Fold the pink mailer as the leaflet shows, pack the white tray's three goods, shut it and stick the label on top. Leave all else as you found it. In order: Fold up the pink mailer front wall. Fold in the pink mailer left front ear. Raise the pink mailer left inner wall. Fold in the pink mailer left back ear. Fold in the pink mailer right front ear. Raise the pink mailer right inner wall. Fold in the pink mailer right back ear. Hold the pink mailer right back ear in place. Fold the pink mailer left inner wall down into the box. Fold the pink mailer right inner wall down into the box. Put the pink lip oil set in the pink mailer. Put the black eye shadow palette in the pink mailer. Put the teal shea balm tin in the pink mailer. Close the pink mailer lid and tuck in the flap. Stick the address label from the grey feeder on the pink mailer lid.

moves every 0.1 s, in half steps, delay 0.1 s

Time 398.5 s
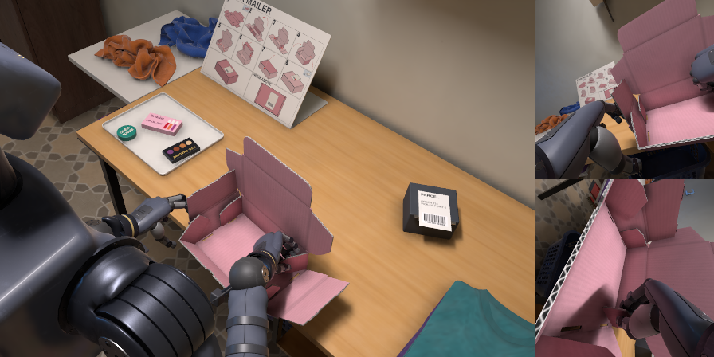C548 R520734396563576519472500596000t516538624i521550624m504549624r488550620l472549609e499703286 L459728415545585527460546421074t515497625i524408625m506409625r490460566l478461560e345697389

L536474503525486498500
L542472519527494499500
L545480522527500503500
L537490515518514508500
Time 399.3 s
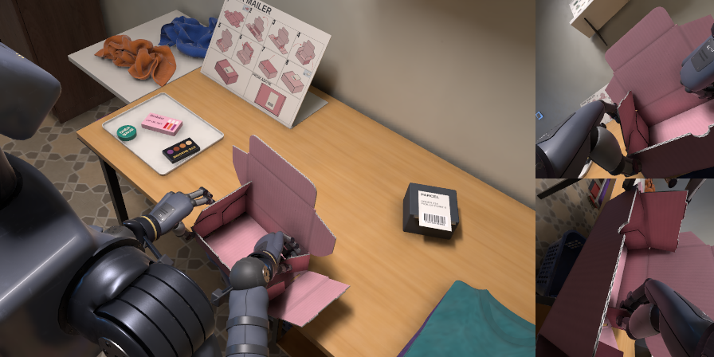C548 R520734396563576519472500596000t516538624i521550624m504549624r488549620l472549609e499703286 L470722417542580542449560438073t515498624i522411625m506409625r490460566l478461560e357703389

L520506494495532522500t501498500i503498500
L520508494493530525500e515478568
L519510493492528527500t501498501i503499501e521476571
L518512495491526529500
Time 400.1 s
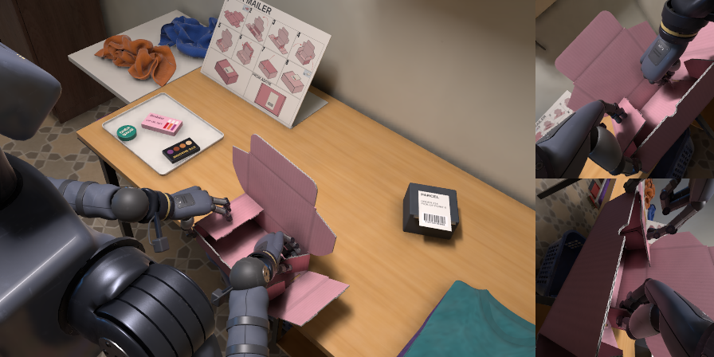C548 R520734396563576519472499596000t515538624i522550624m504549624r488550620l472549609e499704286 L475724415521595522413529460074t515497624i524407626m506409625r490460566l478461560e365694413

L512516499493512536500i501503500
Ri498489495m501486491 L511520500492508538500i499501500
L508520501493502536500i498500500m501501501
L505514504495500526500t499500500
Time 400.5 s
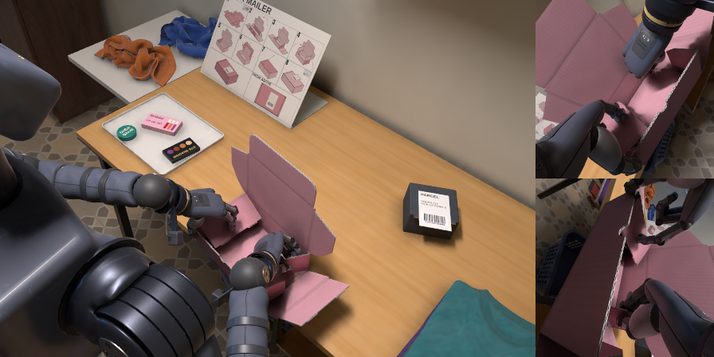C548 R520734396563576519472499596000t515538624i520550624m504549624r488550621l472549609e499704286 L477727414495599516406501465072t516496625i525410626m506408625r490460566l478461560e380692420

Ri499491495
Lt499501500
L498506504m500501501
Ri501492497 L498506504
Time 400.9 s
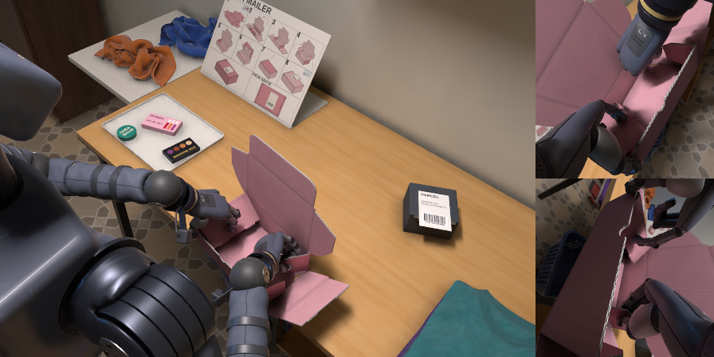C548 R520734396563576519472500596000t515538624i519551624m504549624r488550621l472549609e499704286 L477728414490598515406496466073t515497625i524410626m507408625r490460566l478461560e382691421

L490506502496512498500m500502501
L479506502495526498500
Ri499490496 L477504507492532499500
L482504510493534501500m499504500
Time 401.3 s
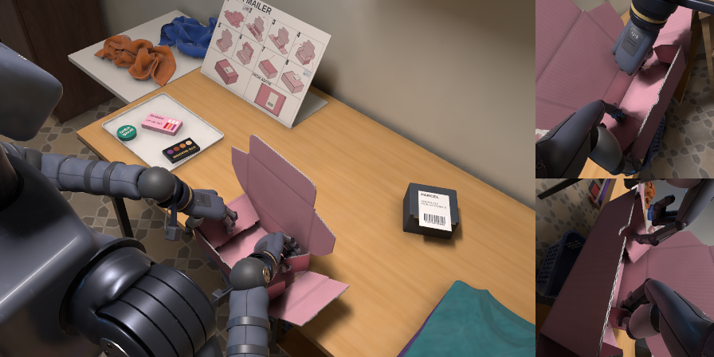C548 R520734396563576519472499596000t515538624i521551624m504549624r488550621l472549609e499704286 L475728414494599514402497478074t515497625i524410626m507407626r490460566l478461560e378690423

L488506512493534501500e474464534
L490506513493534501500m499505500
L493504510496522500500
Lm499505500
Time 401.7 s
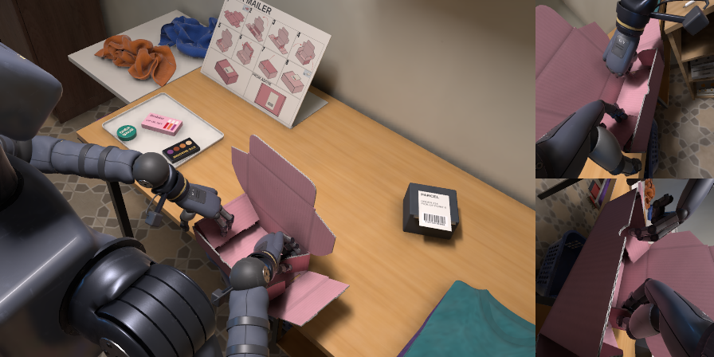C548 R520734396563576519472500596000t515538624i519551624m504549624r488550621l472549609e499704286 L472728415498599511400497504074t515497625i524410626m506408626r490460566l478461560e372682430

Lm499505499
L498504504
Lm500505499
L498504505499500502500t500497500i500502500m500506500
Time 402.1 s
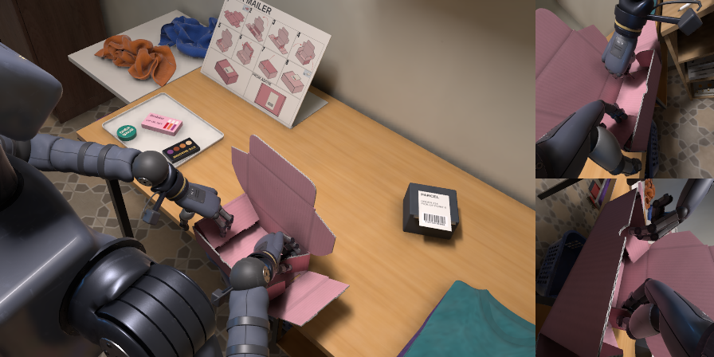C548 R520734396563576519472499596000t515538624i519551624m504549624r488550621l472549609e499704286 L472728415498599510400497505073t515497625i524410626m506408625r490460566l478461560e372682430

L500506511497512503500t500496500i500503500
L503508517495526502500t500496500i500503500
L504508521495534502500t500496500i500503500m500505500
L505506522492534503500t500496500i500503500m500505500
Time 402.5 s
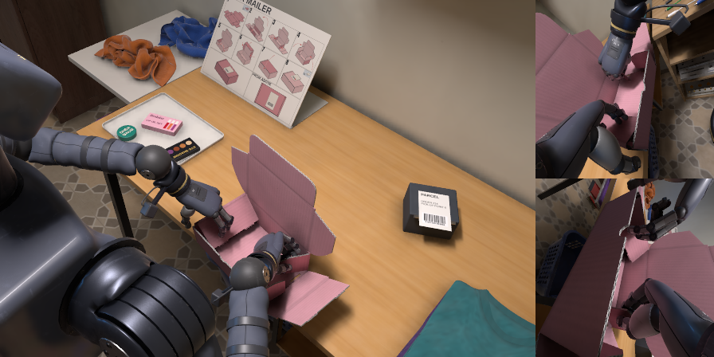C548 R520734396563576519472500596000t515538624i519551624m504549624r488550621l472549609e499704286 L473729417498600508402497522065t515493625i524413626m506413625r490460566l478461560e372678433

L507506523492534503500t500496500i500503500m500500501
L510508522493534501500t500496500i500504500
L512508523495534502500t500496500i500504500
L512506521494536504500t500496500i500504500
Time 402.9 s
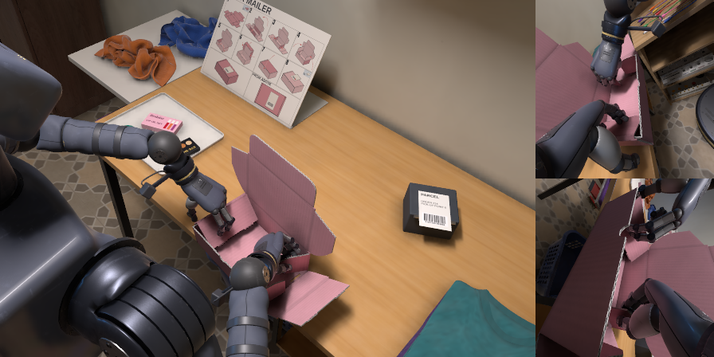C548 R520734396563576519472500596000t515538624i519551624m504549624r488550621l472549609e499704286 L474730421499600503411497546059t515488625i524417626m507412626r490460566l478461560e376674437

L511506518497536503500t500496500i500504500m499500500
L512504517501534503500t500496500i500500499
L510504516503534503500t500496500i499500500
L510504516503534503500t500496500i499500500
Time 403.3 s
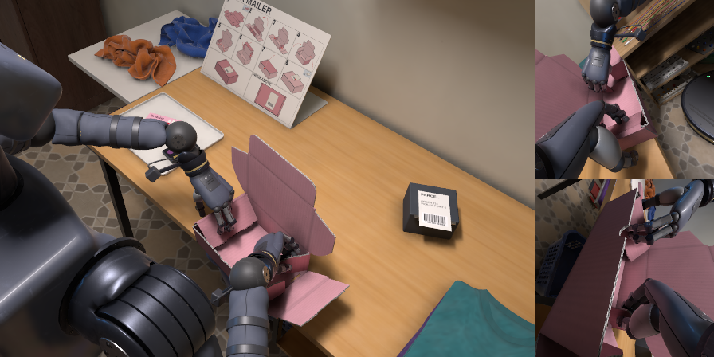C548 R520734396563576519472500596000t515538624i519551624m504549624r488550621l472549609e499704286 L476730424498600503427496568055t515484625i525416625m506412626r490460566l478461560e384672438

L508504512501522503500t500497500i499501500
Lt500497500i499500500
L503502503498500499500t500497500
Lt500497500
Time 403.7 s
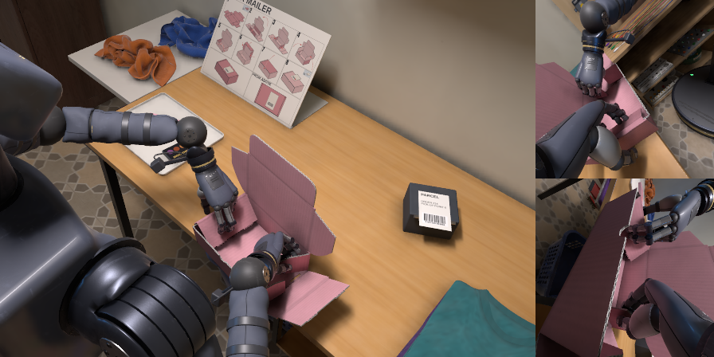C548 R520734396563576519472500596000t515538624i519551624m504549624r488550621l472549609e499704286 L477730425497600503434496575052t515480625i524414625m506412626r490460566l478461560e388671438

L501502503498498499500t500497500i500501500
L501502503499498497500t500497500
L503502503499500497500t500497500i500501500
Rm501486492r500499500 L503502503498500499500t500497500i499501500
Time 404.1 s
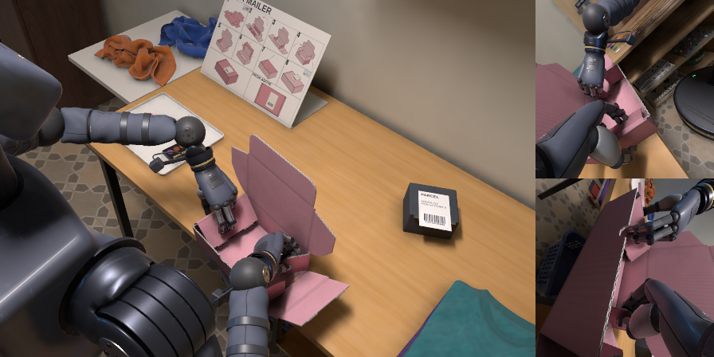C548 R520734396563576519472500596000t515538624i519551624m504549624r488550621l472549609e499704286 L477730425499600502434498575050t515477625i524414625m506412626r490460566l478461560e387672438

L502502501498500499500t500497500i499501500
L502502501498500499500t500497500i499501500
L501502503496500498500t500497500
Ri501490496m501487493 L501502503497500497500t499497500
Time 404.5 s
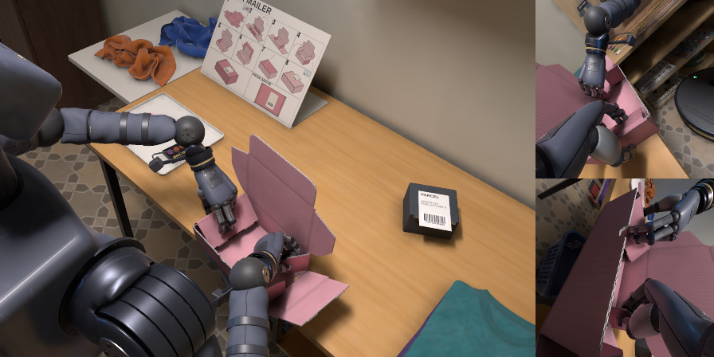C548 R520734396563576519472499596000t515538624i519551624m505549624r487550621l472549609e499704286 L477730425500600500434500575047t516474625i524413625m506412626r490460566l478461560e387672438

L500502504495500496500t499497500
L500500504494500495500t500497500i500501500
Rt508526488m503485491 Lt500497500
Lt500497500i500501500
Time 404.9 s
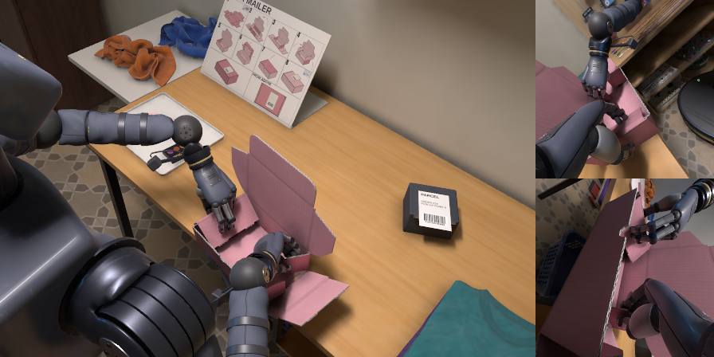C548 R520734396563576519472499596000t515538624i520551625m502549625r487550621l472549609e499704286 L477730425504600496434505575043t515470625i524412625m506411626r490460566l478461560e385673437

hold
Lt500498500
Lt500497500
hold
Lt500497500
Lt500497500
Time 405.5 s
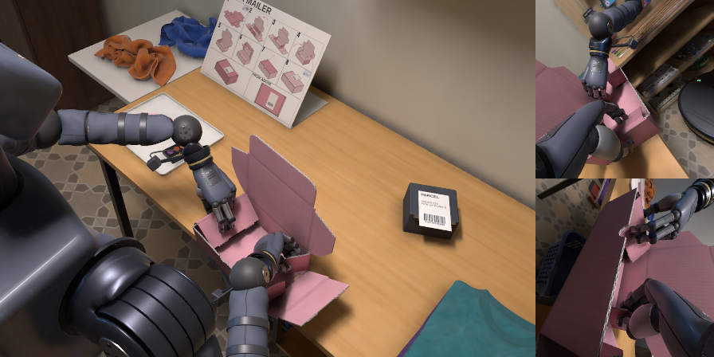C548 R520734396563576519472499596000t515538624i521551625m503549625r487550621l472549609e499704286 L477730425504600496434505575040t515466625i524412625m506411626r490460566l478461560e385673437

Lt500497500
Lt500500499
Lt500494497i499505500m500504499r500500499l500500499
Lr500500498l501500498
hold
Lr500499498l500500498
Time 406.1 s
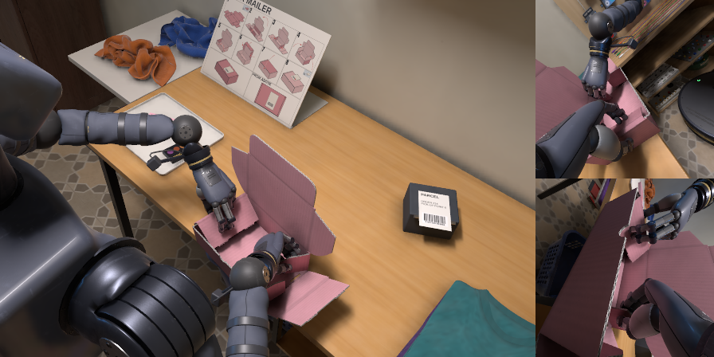C548 R520734396563576519472499596000t515538624i521551625m503549625r487550621l472549609e499704286 L477730426504600496434505575035t515463623i524413625m506413625r490460565l479461559e385673437

Li500505500r500499498
Lt501494498m500503500l500499498
Lt501493498i500506500m500504500r500500498
Lt501491497
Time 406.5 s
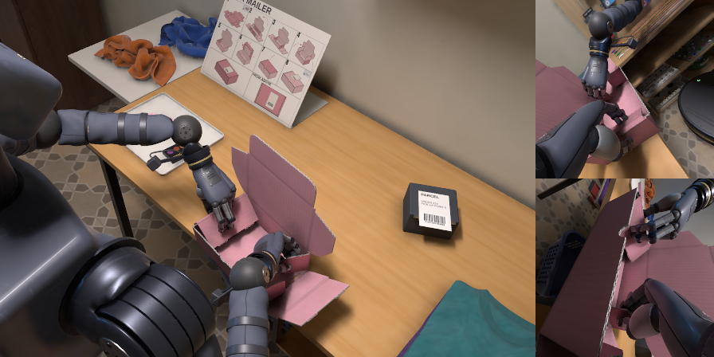C548 R520734396563576519472499596000t515538624i521551625m503549625r487550621l472549609e499704286 L477730426504600496434505575034t515463623i524414625m506414625r490459563l479460557e385673437

Lt501490497
Lt501489497i499506500m500504500l500500499
Lt501489496r500499499
Lt501487496i499507500m500505500
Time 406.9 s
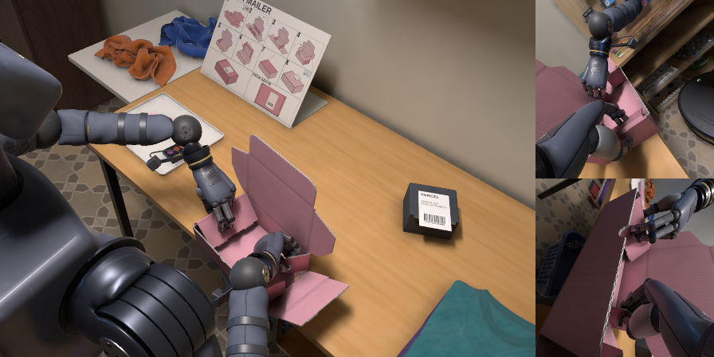C548 R520734396563576519472499596000t515538624i521551625m503549625r487550621l472549609e499704286 L477730426504600496434505575031t515461623i524416625m506416625r490459562l479460555e385673437

Lt501486495i500508500m500505499
Ri499489495m502486492r500498499 Lt501485495m500506499r500500499l500500499
Lt501483494i500508500m500506499
Lt501482493i499509499m500506499
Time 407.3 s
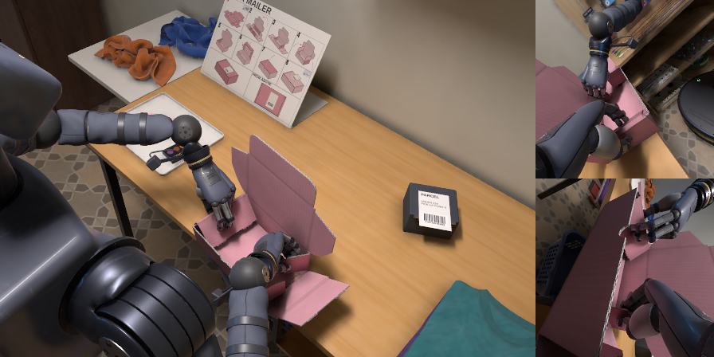C548 R520734396563576519472499596000t515538624i520551624m503549625r487550621l472549609e499704286 L477730426504600496434505575027t515460623i524419625m506418625r490459561l478460555e385673437

Lt502481492i499509499m500506499r499500499
Lt502480492i499510499m500506499
Lt502479491m500506499r500499499l501499499
Lt502478491i500510499m500506499r500499499
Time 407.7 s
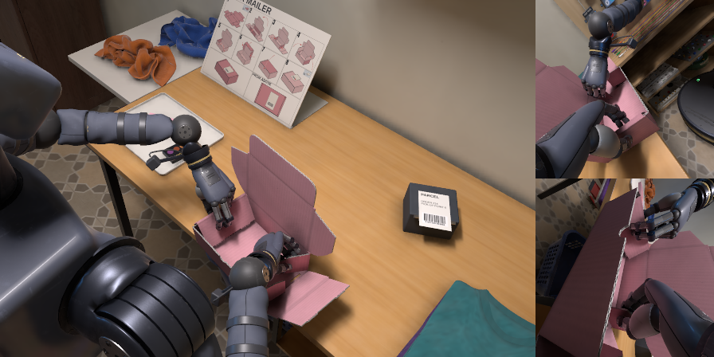C548 R520734396563576519472500596000t515538624i519551624m504549625r487549621l472549609e499704286 L477730426503600497434505575021t516458623i523422625m506422624r490459560l478460554e385673438

L506500496t501477490i500510498m500507499
Lt501477490i499511498r500500499l500500499
Lt501476489i499512498m500508498
Lt501476488i499512498m500508498r500500499
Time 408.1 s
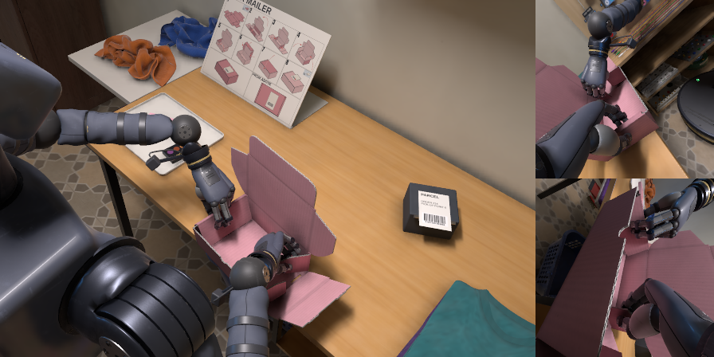C548 R520734396563576519472500596000t515538624i519551624m504549624r487549621l472549609e499704286 L476730426503600497434505575014t516454623i524425625m506425625r490458559l479459553e385673438

Lt502475487
Lt502474486i499512497m500508497r500499499
Ll500499499
Lt502473485i498512497m499508497r500499499
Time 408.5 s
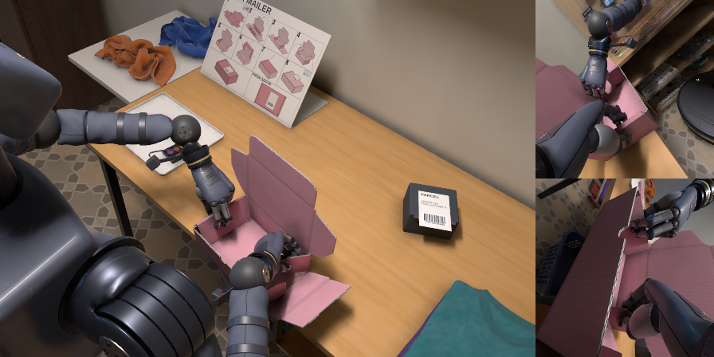C548 R521734396563576519472500596000t515538624i519551624m504549624r487549621l472549609e499704286 L476730426503600497434505575012t516453623i524427625m506426624r490458558l478459553e385673438

Lt502472485i498513497m499508498
Lt502472484m499509498r500500499
L509498495496500498500l500500499
Rm501487493r500500501 L508498497495500496500m500509497
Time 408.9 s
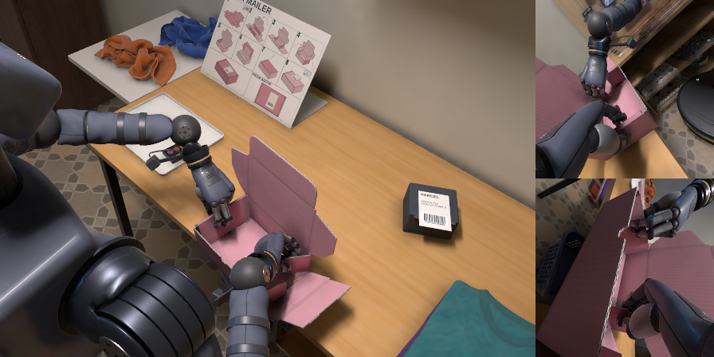C548 R521734396563576519472500596000t515538624i519551624m504549624r487549620l472549609e499704286 L476730426503600496434505575010t516452623i523427625m506427624r490457557l478458552e385673437

L506496496494500495500
L506496496494500493500
Rt505527488m500489494r501497499 Lr499499499
Lt502474485i499514496
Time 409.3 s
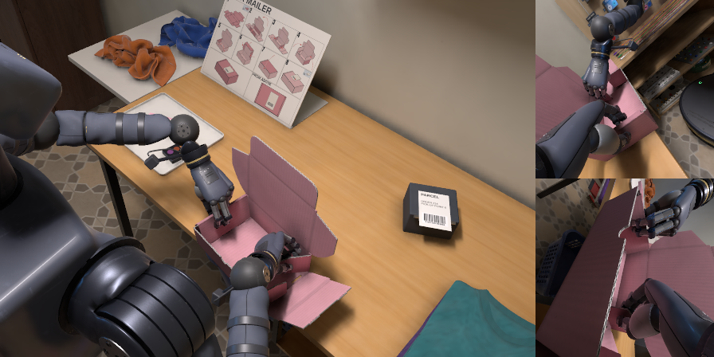C548 R521734396563575519472500596000t515538624i519551624m506549625r487549622l472549609e499704286 L476730426506600493434509575010t516452622i523427625m506427624r490457556l478458551e384674437

L508498497498500499500
Rt507526488m502487492
hold
hold
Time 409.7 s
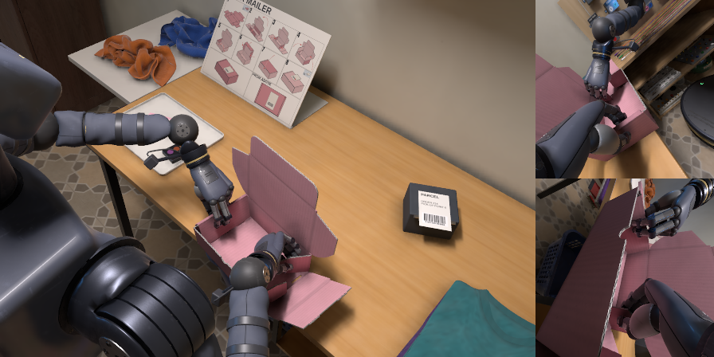C548 R521734396563576519472500596000t514538624i519551625m503549625r488548621l472549609e499704286 L476730426507600493434510575010t516452622i524427625m506427624r489457556l478458551e384674437

L506498496497500497500
Rm501488493 L506498496494500495500
L506498496493502492500
L507498499493502492500
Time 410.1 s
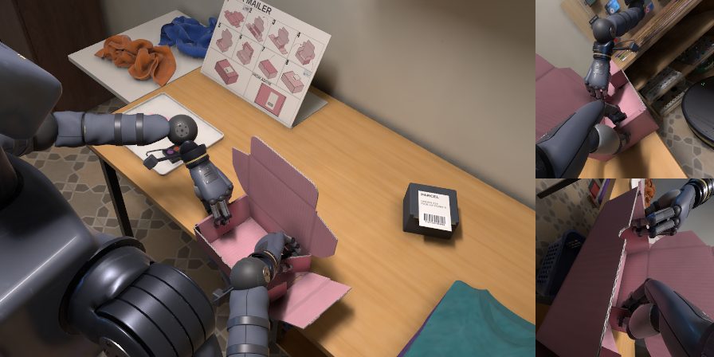C548 R521734396563576519472500596000t514538624i519551624m504549625r488548621l472549609e499704286 L476730426508599491434512574010t516451622i524427625m506427624r489457556l478458551e383674437

L508498497494500495500t501475486
hold
hold
L506498496495500496500
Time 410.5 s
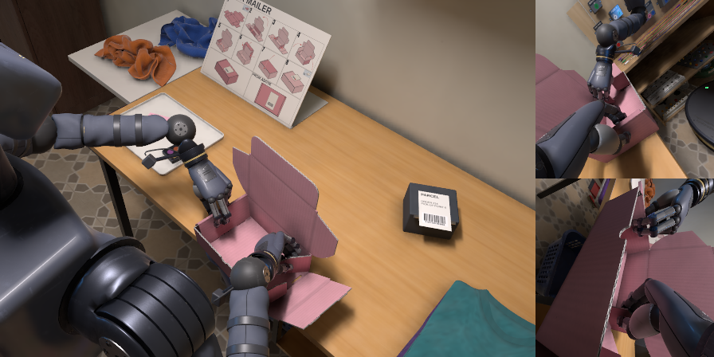C548 R521734396563576519472500596000t514538624i519551625m503549625r488548621l472549609e499704286 L476730426511599487435517574009t515451622i524427625m506427624r489457556l478458551e382675436

L506496496494500495500
L506496496492500494500
L505498498493500492500t502477487
hold
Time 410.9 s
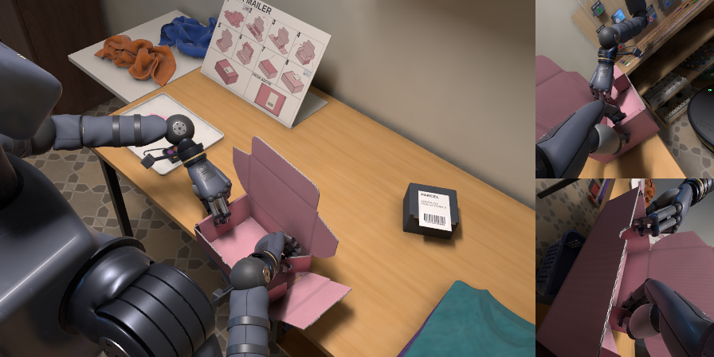C548 R521734396563576519472500596000t514538624i519551625m503549625r488548621l472549609e499704286 L476730426514598484435522573009t515451622i524427625m506427624r489457556l478458551e381677435

hold
hold
L508496497495502496500
L505496498492502494500
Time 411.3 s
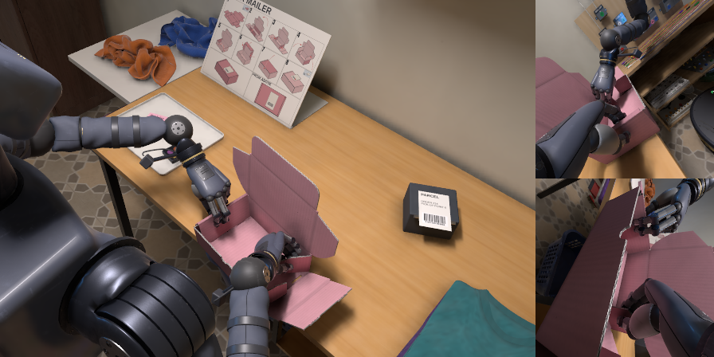C548 R521734396563576519472499596000t514538624i519551625m503549625r488548621l472549609e499704286 L476730426516597483436523573009t515451622i524427625m506427624r489457556l478458551e381677435

L505498498491500491500t501478488
L505498498493500492500
Le502498501
hold
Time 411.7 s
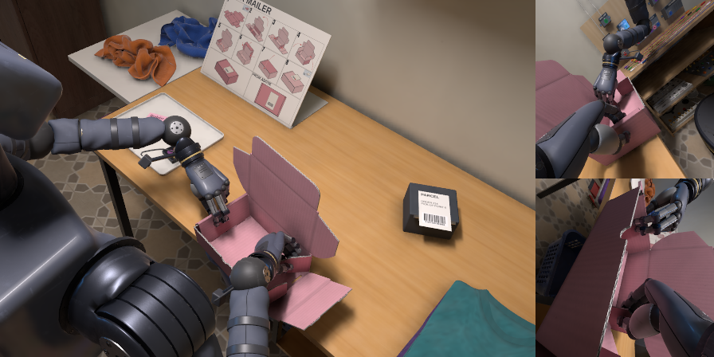C548 R521734396563575519472499596000t514538624i519551625m503549625r488548621l472549609e499703286 L476730426520595478437530572009t515450621i524427625m506426625r489457556l478458551e381678434

hold
hold
L509500495506500505500t500485493i499512497m500508497
Rt508526488r500499499 L511502494516500514500t499489495i500510498m500506498
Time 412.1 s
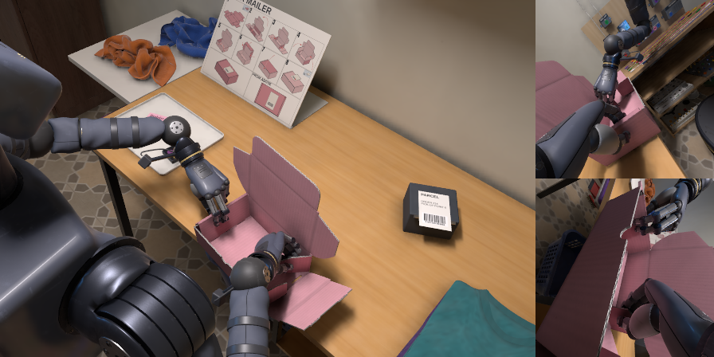C548 R521734396563575519472499596000t514538624i519551625m503549625r488548621l472549609e499703286 L476730426520596478437530572009t515450621i524427625m506426625r489457556l478458551e381677434

L513502491519500517500t499490496i500508498m500504498
L515502491520500518500t499491496i500506498m500502499
L515504491520502518500i499503499m500499500
L513506491520502518500t499489496i499502500
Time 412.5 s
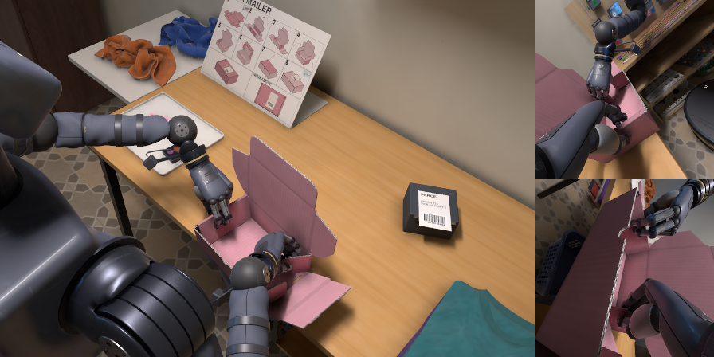C548 R521734396563576519472500596000t514538624i519551625m503549625r487548621l472549609e499703286 L477730426508599491434512574011t515454623i524429624m506428624r489457556l478458551e384674437

L513510491520500518500t499489496i499501500m500498501
L513514491519500515500i500501500m500501500
L510518493513500510500i500501500
L506520496m500501499
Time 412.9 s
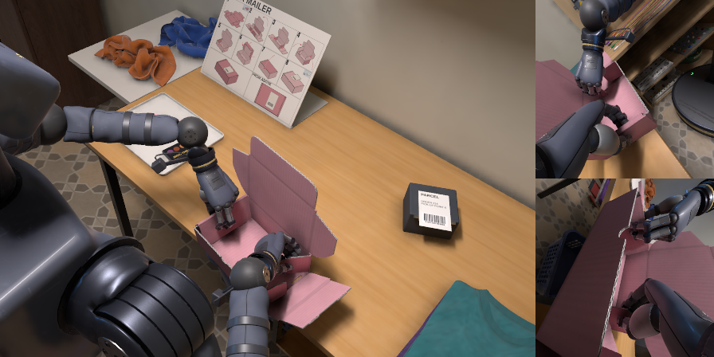C548 R521734396563575519472500596000t514538624i519551625m503549625r487548621l472549609e499703286 L478731426494600507434491575015t515457624i524428624m506427624r489457556l478458551e390670439

Rm502487492r500499500 L506520496t500487495i500501500m500499500
L506518496
L503518497t501488495
Rt508526488m501489493 L503518497i500501500m500501500
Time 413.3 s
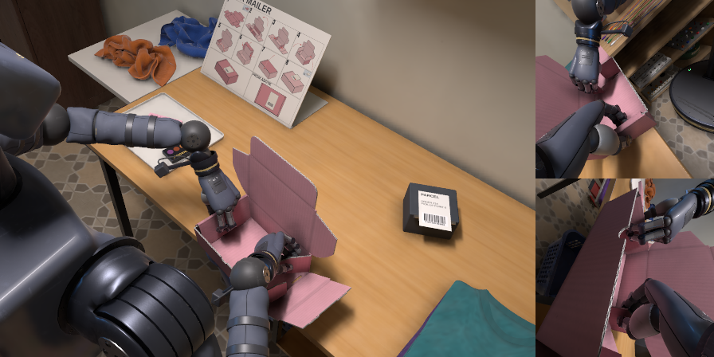C548 R521734396563575519472500596000t514538624i519551624m504549625r487548621l472549609e499703286 L478733426494599508434490575015t514457624i524427624m506426624r489456555l478458551e390671438

L503520497
L503522497
Lt502484494i499502500
L501522498
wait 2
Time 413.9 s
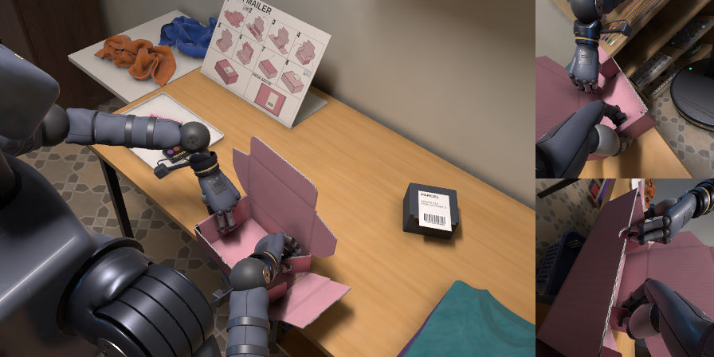C548 R521734396563575519472499596000t514538624i519551625m504549625r487549621l472549609e499703286 L478733426495599509434490575016t515458624i523427625m506427624r489456555l478458550e390671438

L501524498t501492497i500501500
L501526498t499500500i501500500
L501528498t500499500i500501500
L498530499t500498500
L497528503498500505500r500500501
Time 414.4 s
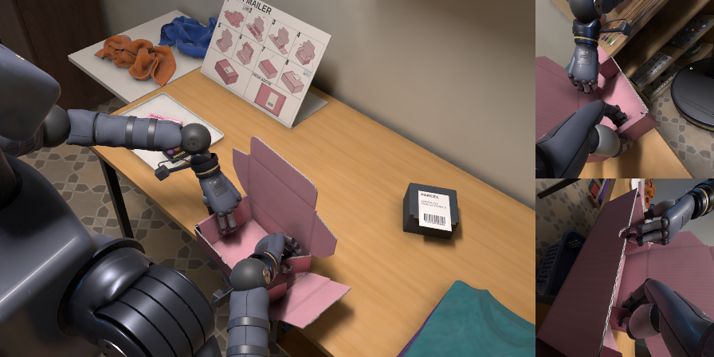C548 R521734396563575519472499596000t514538624i519551625m504549625r487549621l472549609e499703286 L479734425495599509434490575021t514463625i524427625m506427624r489457554l478458550e391672438

L494528504
L493528506t500493498
L493530506t500492497
Lt501491497m500502500
